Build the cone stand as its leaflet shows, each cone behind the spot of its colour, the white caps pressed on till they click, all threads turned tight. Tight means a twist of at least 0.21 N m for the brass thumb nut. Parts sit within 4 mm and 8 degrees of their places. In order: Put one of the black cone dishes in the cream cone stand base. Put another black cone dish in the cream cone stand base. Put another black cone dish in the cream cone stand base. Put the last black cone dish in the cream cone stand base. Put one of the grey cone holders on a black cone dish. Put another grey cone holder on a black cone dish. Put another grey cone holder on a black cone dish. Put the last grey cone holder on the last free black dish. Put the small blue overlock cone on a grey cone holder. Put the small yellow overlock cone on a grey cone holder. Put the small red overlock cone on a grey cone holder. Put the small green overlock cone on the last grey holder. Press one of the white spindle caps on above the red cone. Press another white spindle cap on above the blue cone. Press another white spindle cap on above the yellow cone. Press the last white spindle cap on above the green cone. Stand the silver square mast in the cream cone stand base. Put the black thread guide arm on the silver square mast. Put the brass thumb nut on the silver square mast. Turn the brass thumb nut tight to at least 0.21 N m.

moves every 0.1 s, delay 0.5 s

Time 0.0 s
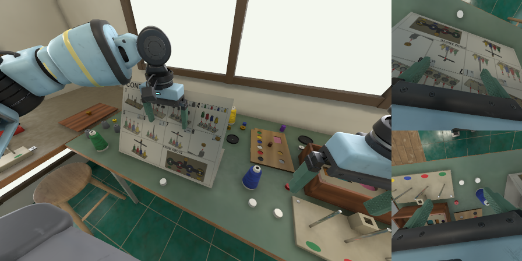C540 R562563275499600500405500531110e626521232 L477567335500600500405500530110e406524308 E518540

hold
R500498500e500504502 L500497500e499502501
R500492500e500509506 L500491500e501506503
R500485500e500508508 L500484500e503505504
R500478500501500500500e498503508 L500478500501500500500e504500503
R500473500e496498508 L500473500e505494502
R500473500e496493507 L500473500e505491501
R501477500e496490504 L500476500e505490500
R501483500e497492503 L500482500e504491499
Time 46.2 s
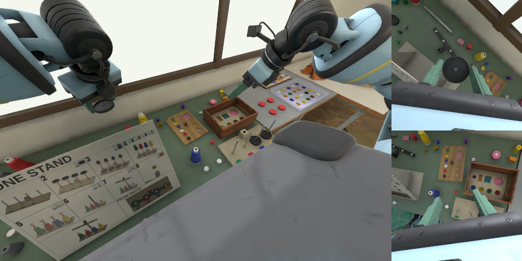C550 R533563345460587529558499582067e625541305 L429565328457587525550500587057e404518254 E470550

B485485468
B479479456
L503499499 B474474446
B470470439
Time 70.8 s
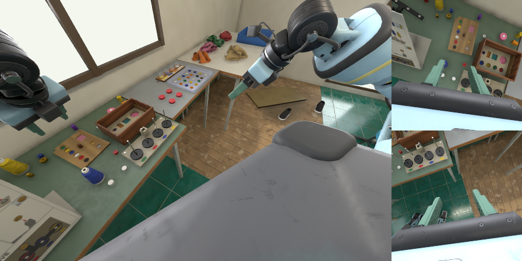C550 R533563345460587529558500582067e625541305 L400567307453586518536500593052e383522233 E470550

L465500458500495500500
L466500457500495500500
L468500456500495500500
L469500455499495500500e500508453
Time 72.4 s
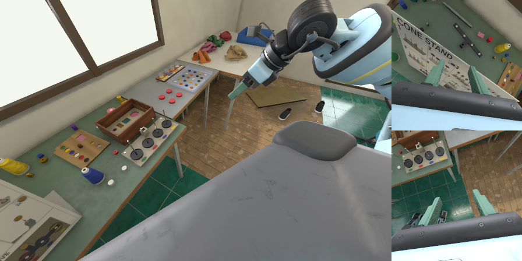C550 R533563345460587529558500582067e625541305 L343566229450587504506499600052e376541153 E470550

L479499450500495500500
L480501450500495500500
L480500450500495500500
L480500449500495501500e515508489
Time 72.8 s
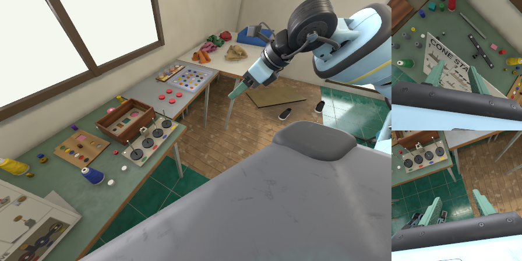C550 R533563345460587529558499582067e625541305 L332566208450587499499500600052e384546140 E470550

L480503449500495501500e512510491
L482514454500495500500
L484525461500496500500
L489539474
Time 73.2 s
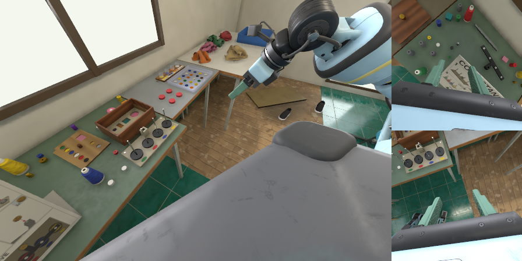C550 R533563345460587529558499582067e625541305 L323566185451587496492500600052e392551131 E470550

L494548487499499501500e514512492
L498553496e512513494
L500554501e511511495
L500554501e508510497
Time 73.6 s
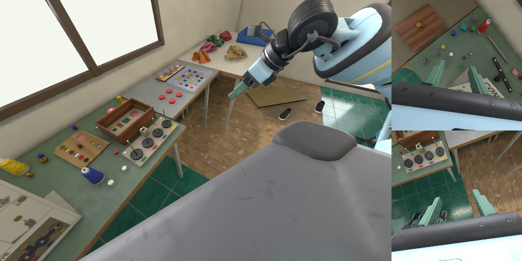C550 R533563345460587529558499582067e625541305 L314568164451587493484499599052e397555127 E470550

L500554501501500500500e505509499
L501554501e502509501
L500550501e501509502
L500540500
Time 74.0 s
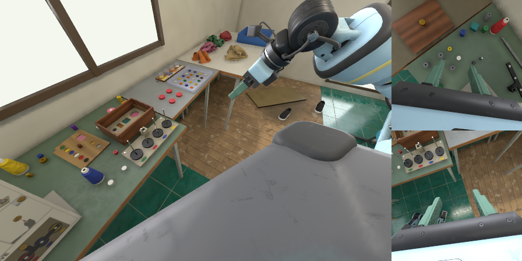C550 R533563345460587529558499582067e625541305 L311588156451587491482501598052e403558123 E470550

L500527500
L501514500
hold
hold
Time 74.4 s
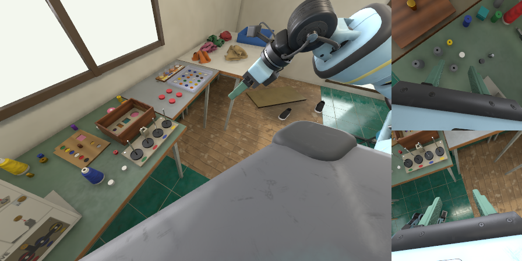C550 R533563345460587529558499582067e625541305 L311612156451587491482500598052e405563123 E470550

hold
L498511501500499500500
L496521502e494505506
L497524502e495507506
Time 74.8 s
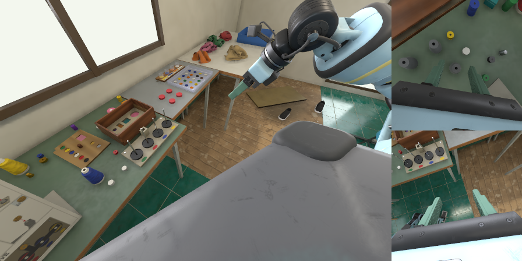C550 R533563345460587529558499582067e625541305 L311625156451587491482500598052e405564124 E470550

L499522500500500500460e498506504
L500514500500500500460
L500506500500500500460
L501502500500500500466
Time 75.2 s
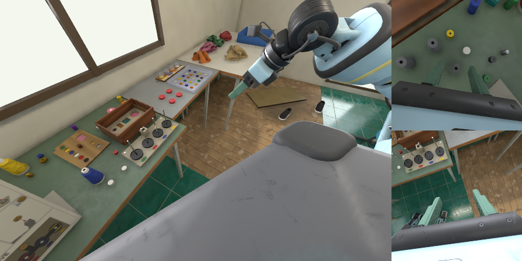C550 R533563345460587529558499582067e625541305 L311628156451587491482500598052e404565124 E470550

L501501500
hold
hold
hold
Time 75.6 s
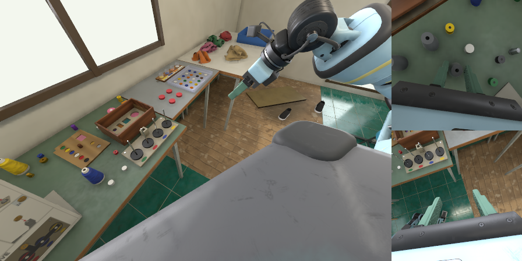C550 R533563345460587529558499582067e625541305 L310636157451586491482500598028e402567126 E470550

hold
L500489499
L500475499
L500460500e504492494
L501451500e504491494
L500446500e502492496
L500445500e499491498
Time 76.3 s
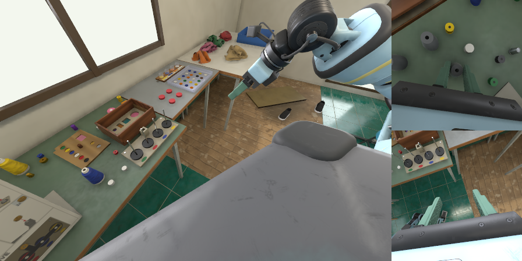C550 R533563345460587529558499582067e625541305 L311636157451587491482500598028e402567126 E470550

L500446499e498492499
L499446500e495491501
L499446500e492489503
L500446500500501500500e492489503
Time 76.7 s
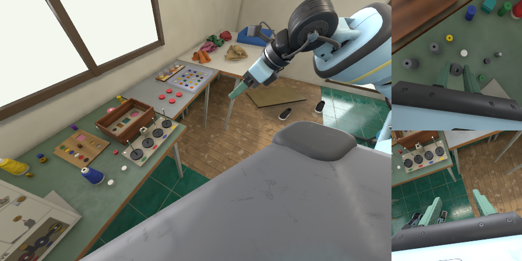C550 R533563345460587529558499582067e625541305 L311617157451586491482500598028e404564124 E470550

L501446502e489490506
L503449506e486489508
L507455519499502500500e485489510
L512466532499503500500
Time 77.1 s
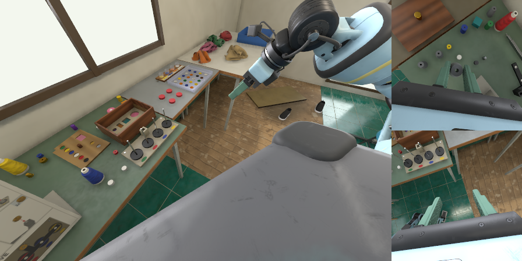C550 R533563345460587529558499582067e625541305 L311593157451587491481500598028e404560123 E470550

L515480543500504500500
L518493549500505499500
L519498551500505500500
L519499552500506500500e485494514
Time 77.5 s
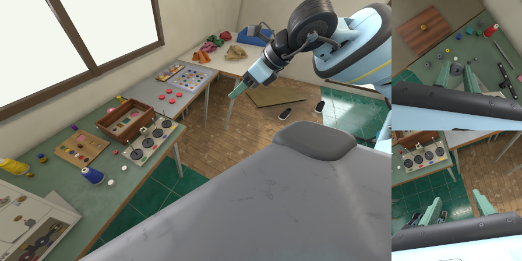C550 R533563345460587529558499582067e625541305 L312570159451587492483499598028e399555126 E470550

L520500551500506499500e484494516
L521500550500505499500e483491518
L522500550500505500500e483489519
L523500549500506500500e483489521
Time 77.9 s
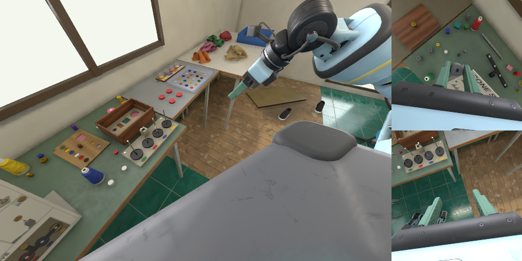C550 R533563345460587529558499582067e625541305 L318563178450587494489500599028e393551130 E470550

L525500549500506500500e483489524
L526500549500505500500
L527500548500505499500
L527500547501506499500
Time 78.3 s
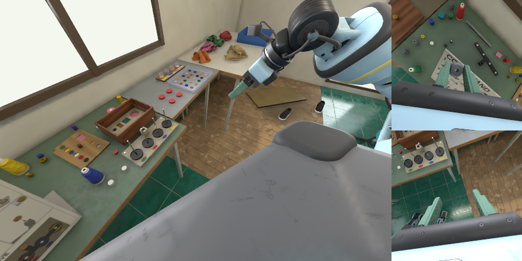C550 R533563345460587529558499582067e625541305 L327562201450587498497500600028e386548137 E470550

L528499547501506500500
L529499546500505500500
L529500546500505500500e487485540
L530500545500506500500e491484540
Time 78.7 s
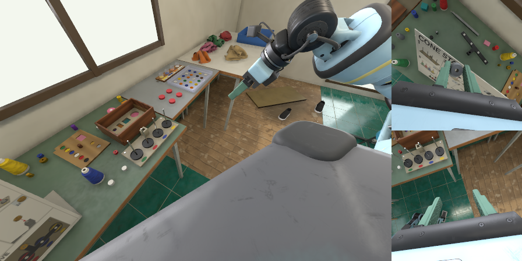C550 R533563345460587529558499582067e625541305 L338563222450586502505501600028e379543148 E470550

L532499544500506500500e493484542
L533500543500505500500
L534500543500505500500
L534499542500505499500
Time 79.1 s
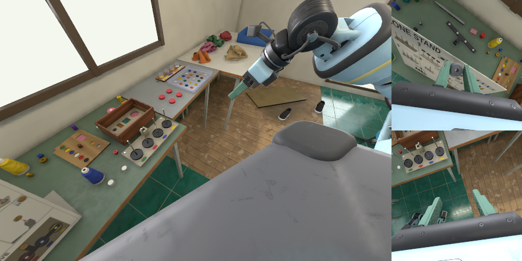C550 R533563345460587529558499582067e625541305 L351563243450587507513500599028e372537163 E470550

L535500542500506499500
L535500542501506500500e508488547
L536500541500505500500
L537499540500505500500
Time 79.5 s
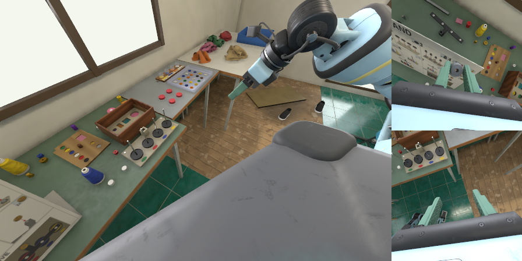C550 R533563345460587529558499582067e625541305 L365563263451586511521500598028e369531182 E470550

L538500539500506500500
L539500538501506500500e520487542
L540499538501505500500e524481540
L541498537501505500500e526487540
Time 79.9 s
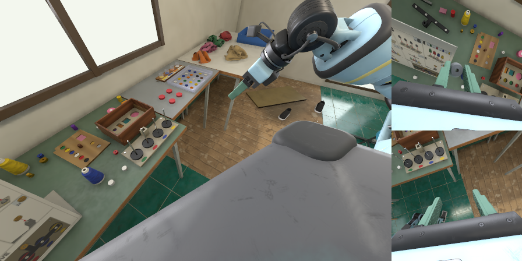C550 R533563345460587529558499582067e625541305 L380563281452587515529500596028e370526203 E470550

L541500536500505500500e526494538
L541499536500505500500e530495538
L541504535500505500500e532498537
L540507535501505500500e531502533
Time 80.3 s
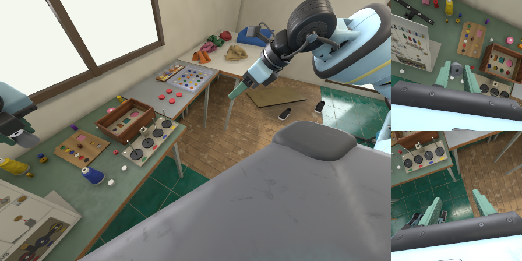C550 R533563345460587529558499582067e625541305 L397563299453587518537500593028e377522223 E470550

L534521529501505500500
L526533523501504500500
L514546513
L504552505
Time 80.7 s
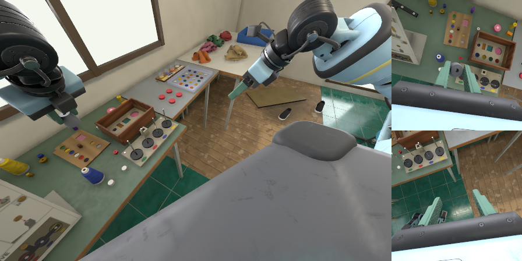C550 R533563345460587529558499582067e625541305 L415563314455587521544501590028e390518241 E470550

L500553501
L500551500
L500540500
L500527500
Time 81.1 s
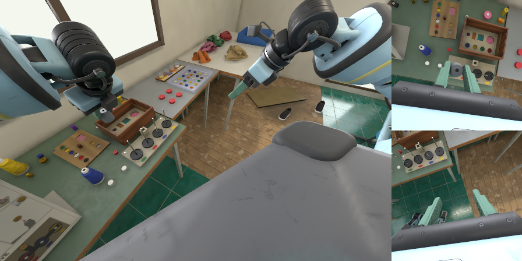C550 R533563345460587529558499582067e625541305 L429573326456587524549500587028e401521253 E470550

L500514500
hold
hold
hold
